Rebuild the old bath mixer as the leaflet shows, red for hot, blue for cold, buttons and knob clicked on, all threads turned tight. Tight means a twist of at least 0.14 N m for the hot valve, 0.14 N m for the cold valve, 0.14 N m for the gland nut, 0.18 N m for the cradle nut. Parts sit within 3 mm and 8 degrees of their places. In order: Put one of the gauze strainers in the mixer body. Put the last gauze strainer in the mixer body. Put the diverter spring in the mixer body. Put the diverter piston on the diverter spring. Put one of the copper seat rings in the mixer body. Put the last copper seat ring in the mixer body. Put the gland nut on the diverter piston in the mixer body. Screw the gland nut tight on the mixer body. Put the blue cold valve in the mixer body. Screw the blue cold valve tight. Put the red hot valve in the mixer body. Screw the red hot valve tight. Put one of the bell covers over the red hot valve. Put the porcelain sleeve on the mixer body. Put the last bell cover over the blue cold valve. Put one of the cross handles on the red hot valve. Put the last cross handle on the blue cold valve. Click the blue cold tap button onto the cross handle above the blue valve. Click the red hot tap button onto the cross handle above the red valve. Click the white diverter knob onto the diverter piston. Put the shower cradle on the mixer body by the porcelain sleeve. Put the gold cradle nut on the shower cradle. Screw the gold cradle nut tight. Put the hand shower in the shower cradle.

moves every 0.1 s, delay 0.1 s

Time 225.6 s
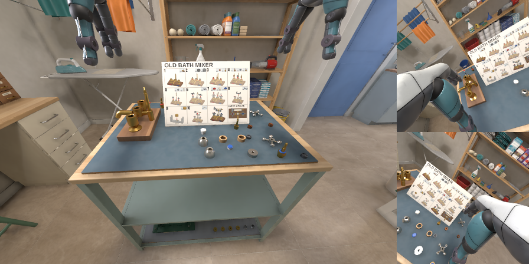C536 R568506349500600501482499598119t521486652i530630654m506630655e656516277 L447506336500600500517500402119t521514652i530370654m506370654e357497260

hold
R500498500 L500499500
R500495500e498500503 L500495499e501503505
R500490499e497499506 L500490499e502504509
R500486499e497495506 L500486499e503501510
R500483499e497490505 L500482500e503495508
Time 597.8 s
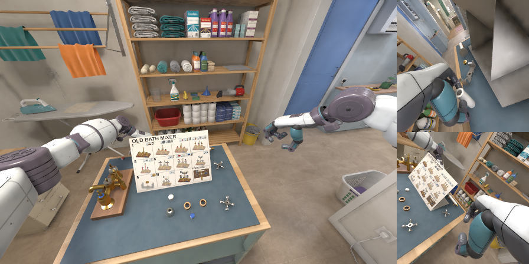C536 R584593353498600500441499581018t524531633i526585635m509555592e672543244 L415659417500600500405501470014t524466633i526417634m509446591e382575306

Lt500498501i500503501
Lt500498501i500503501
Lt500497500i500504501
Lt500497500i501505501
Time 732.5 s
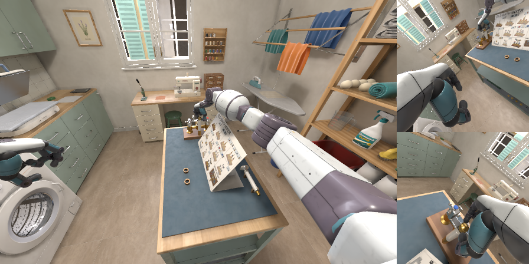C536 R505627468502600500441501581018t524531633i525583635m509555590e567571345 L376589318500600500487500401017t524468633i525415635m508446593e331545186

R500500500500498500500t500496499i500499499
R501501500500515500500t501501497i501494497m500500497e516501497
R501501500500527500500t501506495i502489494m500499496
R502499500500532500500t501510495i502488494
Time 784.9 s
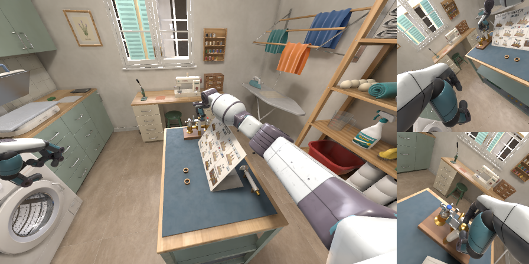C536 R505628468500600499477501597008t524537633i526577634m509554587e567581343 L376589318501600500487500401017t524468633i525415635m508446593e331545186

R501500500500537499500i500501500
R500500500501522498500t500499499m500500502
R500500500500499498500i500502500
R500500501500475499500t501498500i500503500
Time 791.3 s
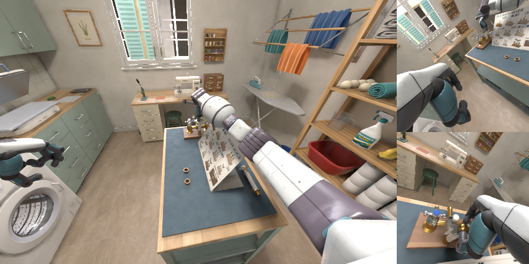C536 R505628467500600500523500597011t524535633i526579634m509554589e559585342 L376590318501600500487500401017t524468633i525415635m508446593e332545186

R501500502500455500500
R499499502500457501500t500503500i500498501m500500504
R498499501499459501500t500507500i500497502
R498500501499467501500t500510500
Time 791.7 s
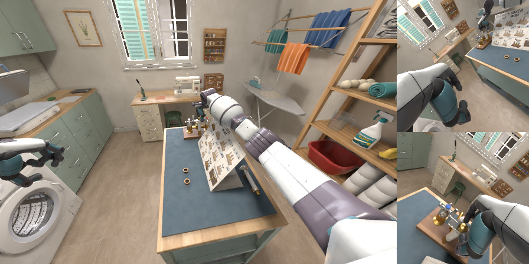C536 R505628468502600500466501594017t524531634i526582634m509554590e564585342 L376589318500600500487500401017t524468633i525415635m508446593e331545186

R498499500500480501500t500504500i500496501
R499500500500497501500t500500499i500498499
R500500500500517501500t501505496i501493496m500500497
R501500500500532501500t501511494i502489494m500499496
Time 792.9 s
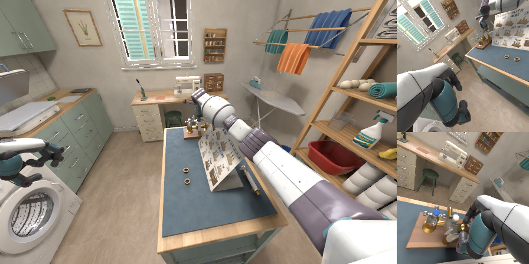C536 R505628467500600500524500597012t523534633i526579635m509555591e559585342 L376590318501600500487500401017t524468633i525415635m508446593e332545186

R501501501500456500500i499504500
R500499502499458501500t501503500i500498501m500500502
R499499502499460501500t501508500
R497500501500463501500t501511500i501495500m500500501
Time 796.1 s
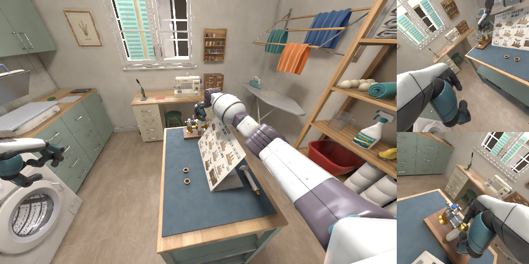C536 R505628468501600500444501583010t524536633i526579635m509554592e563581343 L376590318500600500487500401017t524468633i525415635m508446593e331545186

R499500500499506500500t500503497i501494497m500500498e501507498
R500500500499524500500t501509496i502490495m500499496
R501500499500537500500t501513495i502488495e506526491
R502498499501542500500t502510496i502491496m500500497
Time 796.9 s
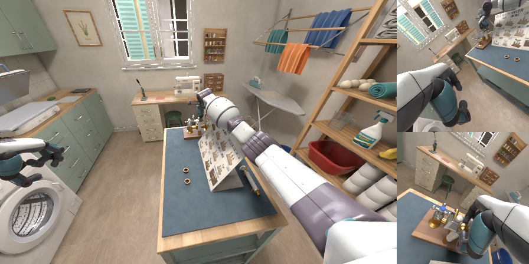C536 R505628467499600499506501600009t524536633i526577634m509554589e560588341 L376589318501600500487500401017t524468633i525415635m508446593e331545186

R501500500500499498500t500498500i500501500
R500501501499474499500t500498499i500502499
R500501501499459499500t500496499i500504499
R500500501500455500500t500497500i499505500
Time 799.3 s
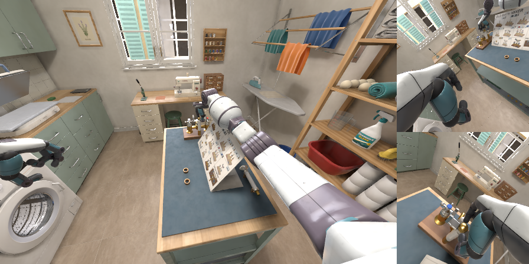C536 R505628468502600499468501595019t524530633i526583635m509555591e560588341 L376590318500600500487500401017t524468633i525415635m508446593e331545186

R499500500500480502500t500501500i501496500
R500500500500499501500t500501498i501496498m500500499
R500501500500519500500t501506496i502491496m500499496
R501501499500533500500t501512495i502488494
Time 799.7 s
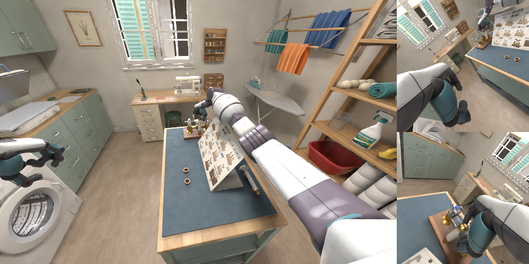C536 R505628468501600500437500577011t524535633i526578635m509555593e558583343 L376590318501600500487500401017t524468633i525415635m508446593e331545186

R501500499500539500500m500500496
R501499499500543500500t502513496i502488496m500500496
R501499498500546499500i502488495m500500496
R500499499501544499500m500500496
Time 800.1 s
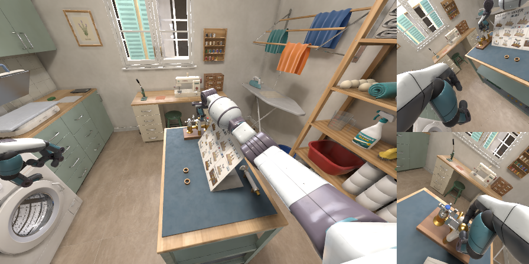C536 R505628468500600499483501599009t524536633i527577634m509554587e560590340 L376590318501600500487500401017t524468633i525415635m508446593e331545186

R500500499501530499500i502487494m500500496
R500500500500514499500
Rm500500496
R501500500500501499500
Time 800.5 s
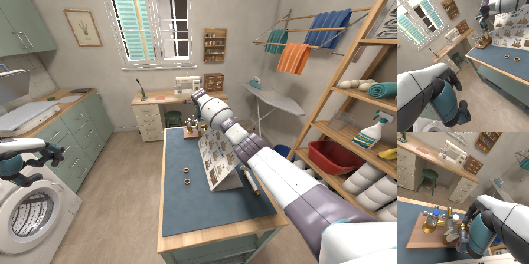C536 R506628467499600500526500597008t524536633i527576635m509554583e554590340 L376590318501600500487500401017t524468633i525415635m508446593e331545186

hold
Ri501488494m500502498
hold
hold
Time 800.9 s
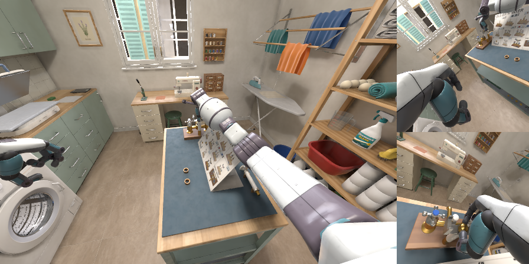C536 R505628467500600500528500596009t524536633i527576635m509555579e553590340 L376590318501600500487500401017t524468633i525415635m508446593e331545186

R500500500e507490504
Re513484506
Re514482507
Re512483507
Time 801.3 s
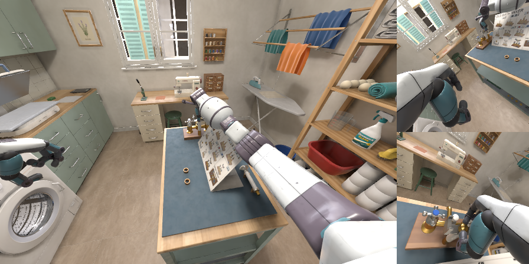C536 R505628467501600500528500596009t524536633i526576635m509556578e556587342 L376590318501600500487500401017t524468633i525415635m508446593e331545186

Re512482506
Re513478507
Re512477507
Re508480506
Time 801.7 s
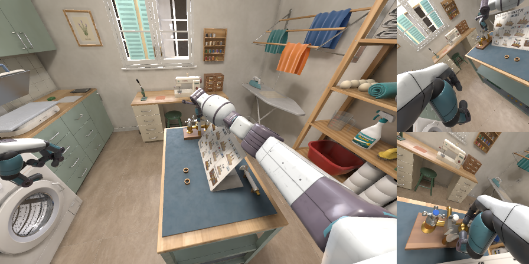C536 R505628467501600500528499596009t524536633i526576635m509556578e560580344 L376590318501600500487500401017t524468633i525415635m508446593e331545186

Re506484505
hold
hold
hold
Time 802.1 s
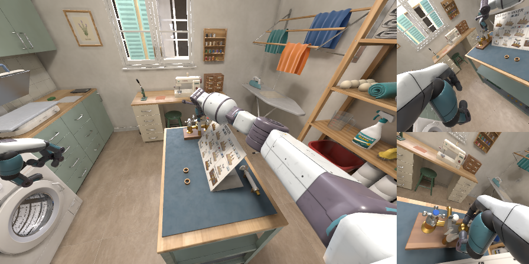C536 R505628467501600500528500596009t524536633i526576635m509556578e563574345 L376590318501600500487500401017t524468633i525415635m508446593e331545186

R500500500499499500500t501508497i501493497
R500500500499498500500t500501500i500499500
R500500500500498500500t500499500i500501500
R500500501500495500500
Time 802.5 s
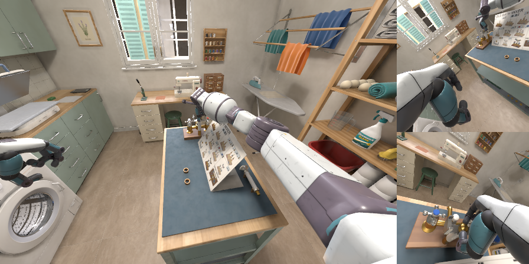C536 R505628467501600499526500597011t524536633i526577635m509556578e563574345 L376590318501600500487500401017t524468633i525415635m508446593e331545186

R500501501500480500500t500499499i500500499
R500500502500465501500t500499500i500501500
R501500502500459501500t500495501i499503500
R500499502500460501500t500493502i499508500m500499506
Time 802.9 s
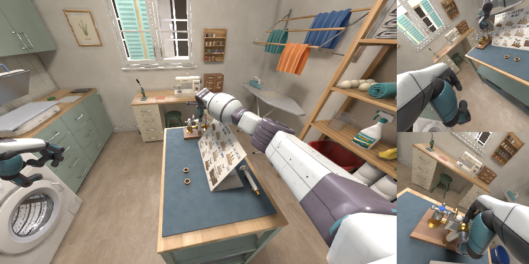C536 R505628468501600500494501600013t524534633i526579635m509556578e568575344 L376590318501600500487500401017t524468633i525415635m508446593e331545186

R498499501500463501500t500495500i499507500m500499507
R497500500499465501500t500503499i500498500m500499514
R497500500499467501500t500509499i501494500
R498501501499469501500t500511499i501491500
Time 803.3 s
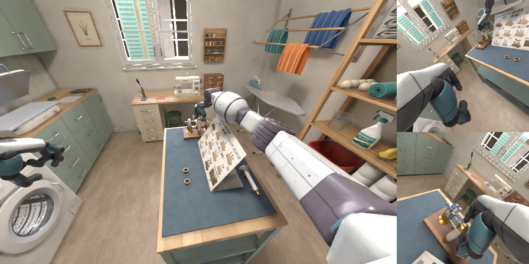C536 R505628468502600500450501587020t524529634i525585635m509555586e568575344 L376590318500600500487500401017t524468633i525415635m508446593e331545186

R499501500500478501500t500509500
R499500500500489501500t500496500i500500499
R501500500500507500500t501501498i501497498m500500498e510501500
R501500501499523500500t501506496i502491495m500499496
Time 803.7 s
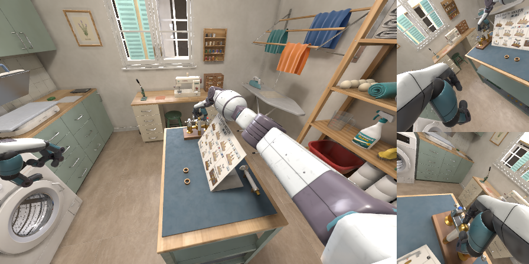C536 R504628468500600500426500567012t524535634i526579635m509555593e560572346 L376590318501600500487500401017t524468633i525415635m508446593e331545186

R502500499500531500500t501512495i502488495
R501500498501533500500m500500496
R500499498501535500500t501513495i502487495m500500496e512510497
R500499499500538500500t501510497i502489496
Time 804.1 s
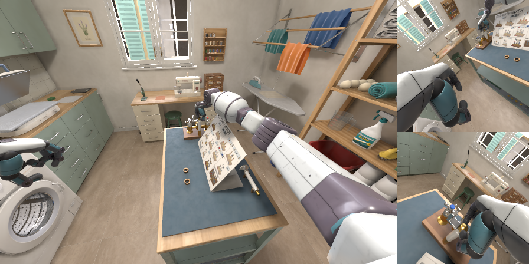C536 R505628468501600499455501589009t524536632i527577634m509554589e569575344 L376590318501600500487500401017t524468633i525415635m508446593e331545186

R500500498500543500500t501504499i501496499m500499501e485513499
R501500498500546499500t500499500i500500499m500500503
R500500499500534499500i500501499
R500499500501516498500t500499499i500501499
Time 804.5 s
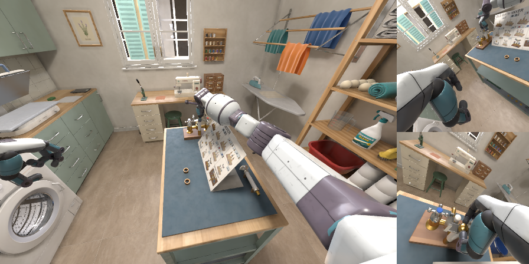C536 R505628467499600499519501598010t524535633i527577635m509554589e565579344 L376590318501600500487500401017t524468633i525415635m508446593e331545186

R501500501500489498500t500499500i500501500
R500500501500467499500t501497500i500503500
R501500502500457500500t500494501i499505500
R501501501500458500500t500495500i499504500
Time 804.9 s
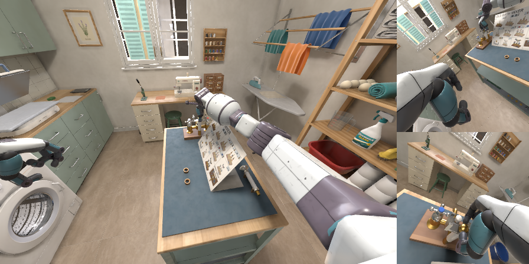C536 R505628468501600500497500600014t524533633i527580634m509554589e566579344 L376590318501600500487500401017t524468633i525415635m508446593e331545186

R499500501500461501500t500498499i499504500m500500501
R498500501499464501500t500501500i500500501m500500504
R499500501499466501500t500506500i500496501
R499500501499468501500t500509501i500496501
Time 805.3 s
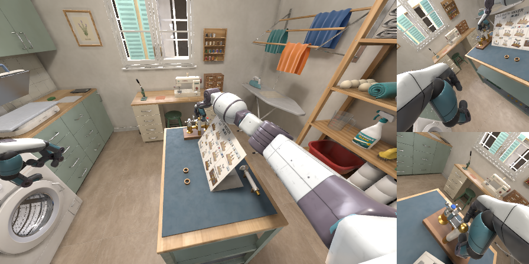C536 R505628468502600500452501588019t524530633i526584635m509554591e567578344 L376590318501600500487500401017t524468633i525415635m508446593e331545186

R499500500500476501500t500511500i500495500
R498499500500488501500i500495500
R500500500500505500500t500497499i500499499
R500500501500521500500t501500497i501495497m500500498
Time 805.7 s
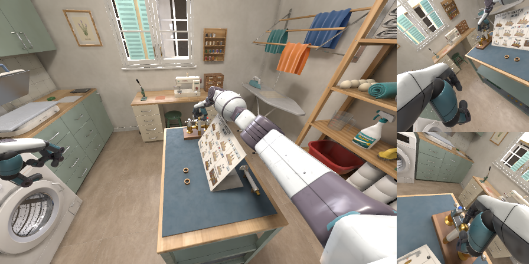C536 R505628468501600500426500567009t524537634i526579636m509554593e559574346 L376590318501600500487500401017t524468633i525415635m508446593e331545186

R501501500500531500500t502507495i502491495m500499496e529513494
R502499499500534500500t502512495i502488495
R501498499501535500500i502490496m500500496
R500499498501537500500t501513495i502488495m500500496
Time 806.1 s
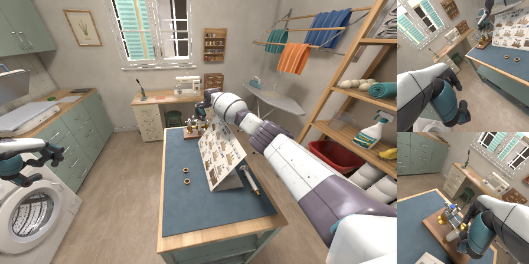C536 R505628468501600499460501592009t524536632i527577634m509553590e567578344 L376590318501600500487500401017t524468633i525415635m508446593e331545186

R500499498500541500500i502488495m500500496
R500499498500544499500t502513495m500500496
R500499499500536499500m500500496
R500499499501521499500e485495503
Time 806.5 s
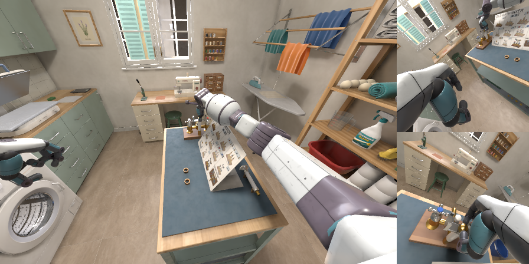C536 R505628467500600499516501599008t523536633i527576635m509554584e565579344 L376590318501600500487500401017t524468633i525415635m508446593e331545186

R500499500500508499500m500500496
hold
hold
Rm500502498
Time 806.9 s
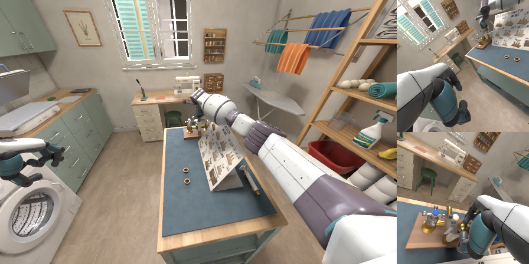C536 R505628467500600500528500596008t522536633i527576635m509554580e561578344 L376590318501600500487500401017t524468633i525415635m508446593e331545186

hold
Rt503509497i502492497m500501499
R500500500500499500500t501503499i501497499m500499501
R500500500500498500500t500499500i500501500m500498501
R499500500499498500500
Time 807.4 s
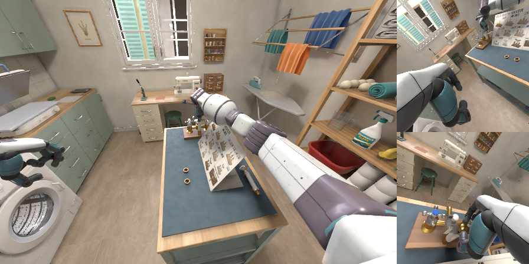C536 R506628467501600500526500596009t522536633i527577635m509555579e562578344 L376590318501600500487500401017t524468633i525415635m508446593e331545186

R499500501499494500500t500499499
R499500501499479500500t500499499i500500499
R500500501500464500500t500496500i499503500
R501500501500458501500t501493500i499508499m500500505
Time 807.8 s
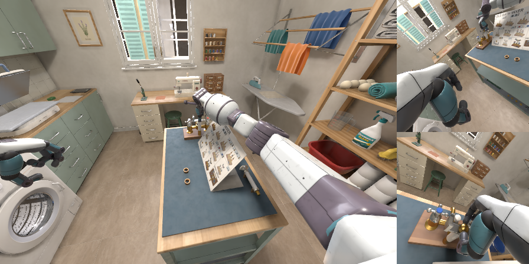C536 R505628468501600499507501600012t522534633i526578635m509554580e564578344 L376590318501600500487500401017t524468633i525415635m508446593e331545186

R501500501500459501500t502500501i499502501m500501513
R500500502500462501500t502506500i500501500
R499500502500465501500t501512500i500501500
R499501501499474502500t501503499i501496499
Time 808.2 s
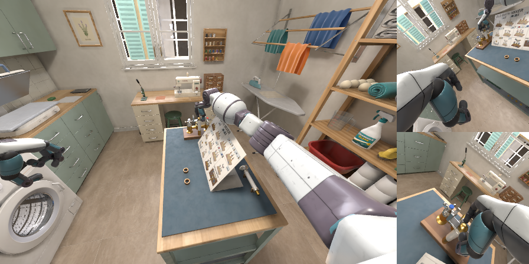C536 R505628468502600500459501591015t524532634i526582635m509554590e567578344 L376590318500600500487500401017t524468633i525415635m508446593e331545186

R499501500499487501500t501505497i502491497m500500497
R500500500500506501500t501510495i502486495m500499496
R501500500500524500500
R501500499500535500500t501513495i501489496m500500496e509518495
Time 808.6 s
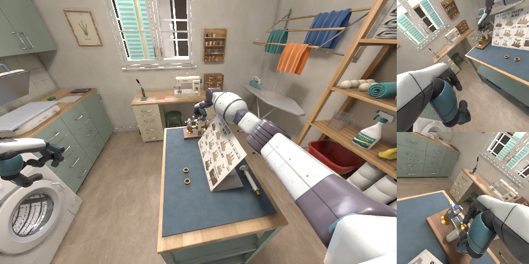C536 R505628468500600500445500584009t524537632i527577634m509554589e565577344 L376590318501600500487500401017t524468633i525415635m508446593e331545186

R501499499500540500500t502510496i502491497m500500497e497519495
R501500499500543500500t502504499i501496499m500500499
R500500499500545499500t501499500i500500499m500500502
R499500499501538498500t501499500i499501500m500500503
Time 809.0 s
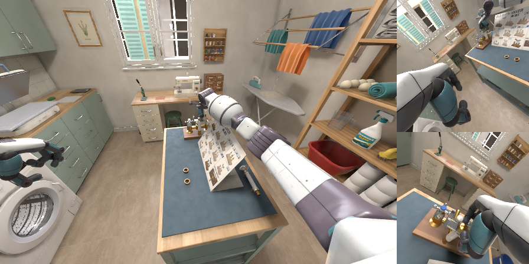C536 R506628468499600499491501600008t522537632i527577634m509554586e566583342 L376589318501600500487500401017t524468633i525415635m508446593e331545186

R498500499501523498500t502499500i499502500
R498500500500499498500t502498500i500502500
R499501501499474499500t502497500i500503500
R500501502499459499500t501496501i499503499
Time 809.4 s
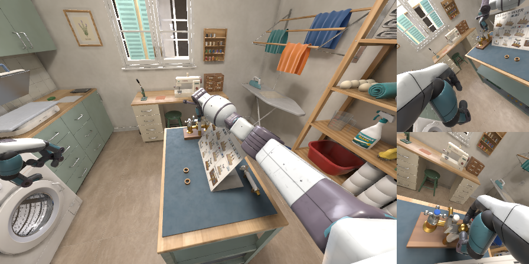C536 R505628467500600500518500598012t523535633i526579634m509554589e561583343 L376590318501600500487500401017t524468633i525415635m508446593e332545186

R502500502500457500500t501497500i500502500
R499499501500459501500t500503500i500499501m500500504
R499500501500461501500t500505500i500497502
R498500501500466501500t500508500
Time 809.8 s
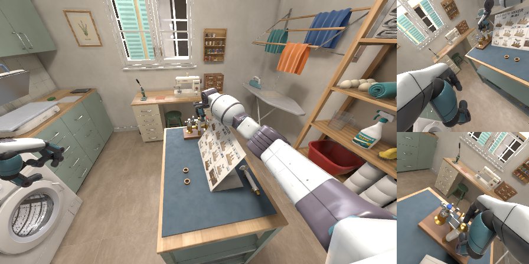C536 R505628468502600500467501595015t524532633i526581634m509554590e565583342 L376589318500600500487500401017t524468633i525415635m508446593e331545186

R499500501499478501500t500504500i500496501
R500500500499493501500t500499499i500499499
R501500500500513501500t500504497i501495497m500500497e509503498
R501501500500529501500t501510495i502490495m500499496
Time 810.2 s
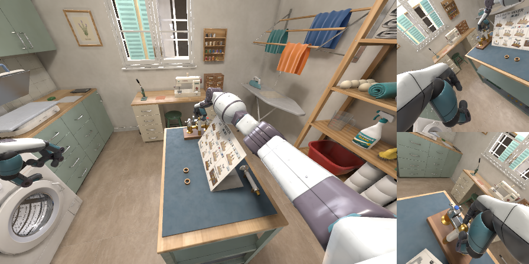C536 R505628468501600500441501581011t524535634i526578635m509554593e562580344 L376590318501600500487500401017t524468633i525415635m508446593e331545186

R501500499500537500500t501513495i502488495e505516494
R501500498500541500500m500500496
R501500498500545499500t503513495i502488495m500500496
R501500498500545499500m500500496
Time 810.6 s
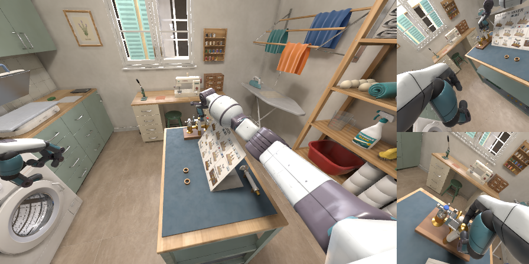C536 R505628468500600499490501599008t522537632i527576634m509554588e565585342 L376590318501600500487500401017t524468633i525415635m508446593e331545186

R498500499501532499500t504513495m500500496
R498500499500516499500
Rm500500496
hold
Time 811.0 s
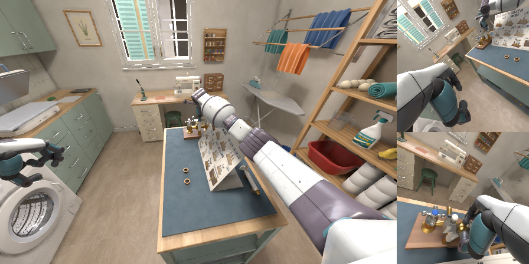C536 R506628467499600500527500596007t520537633i527575634m509554584e559585342 L376590318501600500487500401017t524468633i525415635m508446593e331545186

R498500500500500499500t507514495m500501497
hold
hold
R499500500500500500500m500501498
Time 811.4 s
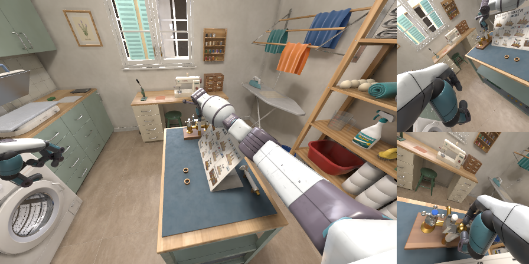C536 R506628467500600500527500596008t521537633i527575634m509555580e558585342 L376590318501600500487500401017t524468633i525415635m508446593e331545186

hold
hold
hold
R497501500499499500500t506513495i501491496
R496501500499498499500t503506498i501496498
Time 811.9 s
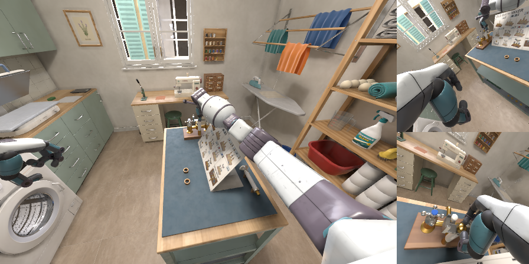C536 R506628467500600500527500596008t521537633i527575634m509556579e558585342 L376590318501600500487500401017t524468633i525415635m508446593e331545186

R496501500500497499500t500499500i500499500
R496501500500497500500i500501500
R497501500500497500500
R498501500499497500500t501499500i500501500
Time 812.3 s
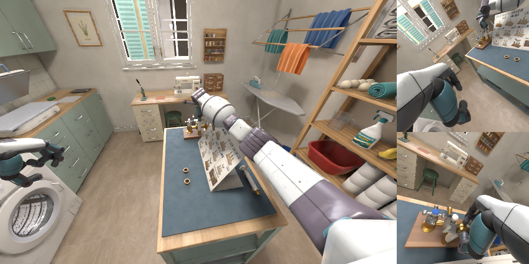C536 R506628467500600500524500597010t520536633i526577635m509556579e559585342 L376590318501600500487500401017t524468633i525415635m508446593e331545186

Rt501498500i500501500
Rt502494500i500506499m500500503
Rt503492501i499509499m500499507
Rt503495500i499508500m500498509
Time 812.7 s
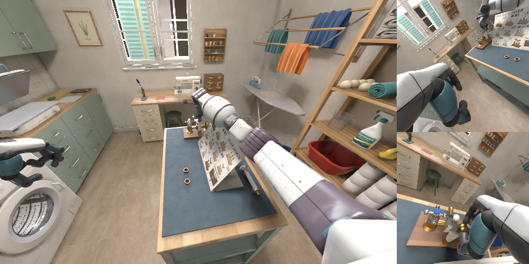C536 R505628467500600499521500598014t521533633i526579635m509556579e559585342 L376590318501600500487500401017t524468633i525415635m508446593e331545186

Rt502500500i499504501m500499509
Ri500500501m500500507
hold
Rm500500503
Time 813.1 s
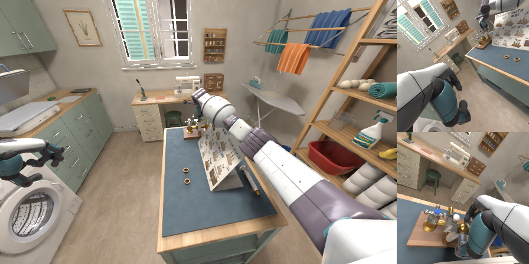C536 R505628467500600499521501598020t524529633i525587635m509554590e559585342 L376590318501600500487500401017t524468633i525415635m508446593e331545186

hold
hold
R500500500500498500500
R500500500500494500500
R500500500500481500500t500501500
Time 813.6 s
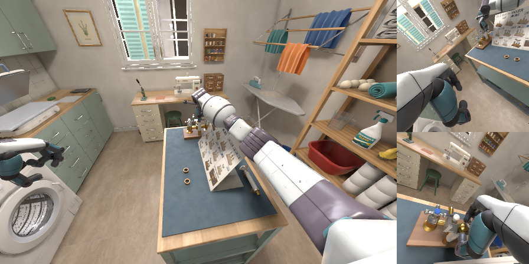C536 R505628467500600499520501598019t524530633i526586635m509554593e559585342 L376590318501600500487500401017t524468633i525415635m508446593e331545186

R500500501500468500500i500499500
R501500501500462501500t500505500i500495500
R500499502500465501500
R499499501500476501500i500495500
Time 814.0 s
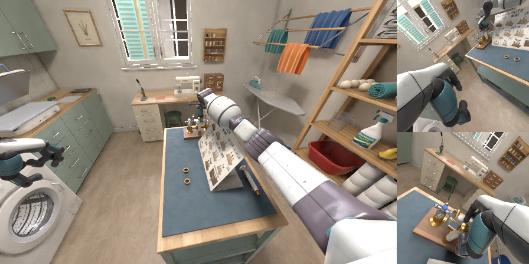C536 R505628467502600499483501599017t524531633i526584635m509554593e564586342 L376590318501600500487500401017t524468633i525415635m508446593e331545186

R499499501500488501500t500502500i500495500
R499501500500496501500i500495500
R500500500t500497500i500495500
Rt501501499i501497499m500500499
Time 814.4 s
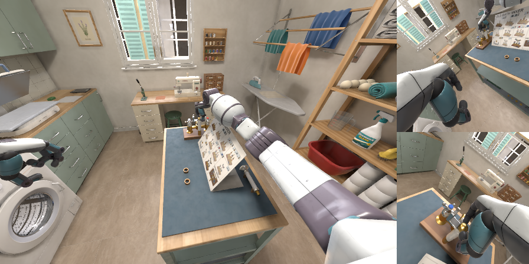C536 R505628468501600500461501592011t524535634i526578635m509554593e564584342 L376590318501600500487500401017t524468633i525415635m508446593e331545186

Rt501509496i501492495m500500497
Rt502516493i503485492m500499496
R500500499500505500500t502516493i503484492m500500496
R500499499500516500500t501517493i503483492m500500496
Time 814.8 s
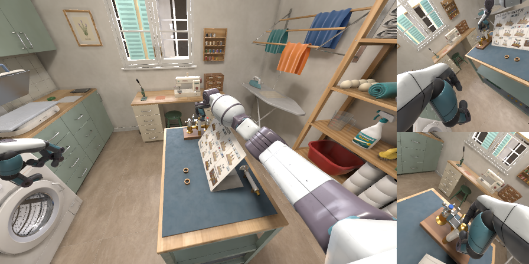C536 R505628468501600500461501592008t524537632i526577634m509554590e564585342 L376590318501600500487500401017t524468633i525415635m508446593e331545186

R501499498500524500500m500500496e501502499
R501499498500527500500m500500496
R501500499500527499500t504516493m500500496
R501500499500528499500
